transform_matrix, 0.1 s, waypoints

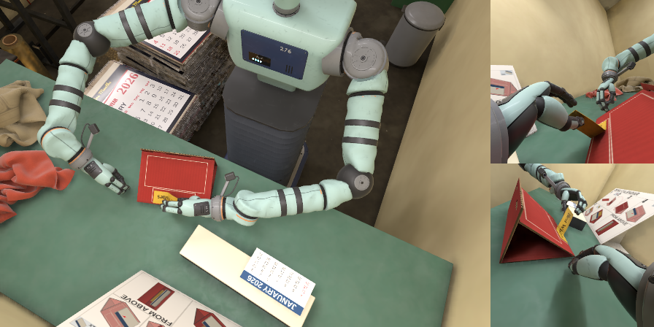R 549 -283 23, -25 24 -94, 51 85 8, 0, tips 20 64 85, 17 68 105, 4 62 105. L 555 -96 79, -4 -81 -59, -69 45 -57, 26, tips 12 -26 105, 17 -63 105, 9 -66 105. Base. Camera 749 175 904, -41 -15 -90, -40 92 2
right matrix: -0.821 0.513 -0.251 0.549 0.460 0.855 0.241 -0.283 0.338 0.082 -0.937 0.023; gripper: 0.000; thumb: 0.020 0.064 0.085; index: 0.017 0.068 0.105; middle: 0.004 0.062 0.105
left matrix: -0.722 -0.691 -0.040 0.555 -0.383 0.447 -0.808 -0.096 0.576 -0.568 -0.587 0.079; gripper: 0.026; thumb: 0.012 -0.026 0.105; index: 0.017 -0.063 0.105; middle: 0.009 -0.066 0.105
base: 0.000 0.000 0.000

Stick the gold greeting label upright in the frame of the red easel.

right matrix: -0.822 0.511 -0.253 0.548 0.457 0.855 0.245 -0.283 0.341 0.086 -0.936 0.023; thumb: 0.019 0.066 0.083; index: 0.017 0.065 0.105
left matrix: -0.723 -0.689 -0.044 0.552 -0.379 0.450 -0.809 -0.084 0.577 -0.568 -0.586 0.094; index: 0.016 -0.065 0.105; middle: 0.010 -0.064 0.104
base: 0.001 0.001 0.000
